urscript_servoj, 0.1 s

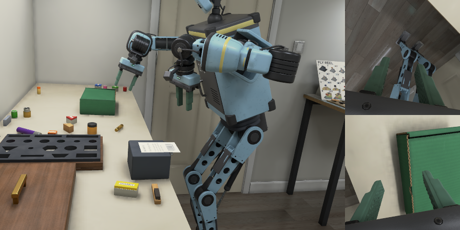R joints 107 19 -86 105 67 -90 -9, 497 -22 130, 34 3 -94, 94 6 34, 60. L joints 136 91 -109 123 105 -97 58, 320 413 160, -15 -16 -98, 42 -90 9, 40. Torso joints 449. Base. Camera 630 1442 434, -24 -93 -28, -97 23 9
servoj([1.8615, 0.3287, -1.5053, 1.8286, 1.1613, -1.5712, -0.1504]) # right
rq_move(115) # right
servoj([2.3751, 1.5832, -1.9053, 2.1446, 1.8355, -1.6881, 1.0176]) # left
rq_move(163) # left
set_torso([0.449])
set_base([0.000, 0.000, 0.0000])

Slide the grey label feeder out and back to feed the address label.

servoj([2.3715, 1.7126, -1.8902, 2.1177, 1.8469, -1.5881, 0.6568]) # left
rq_move(155) # left
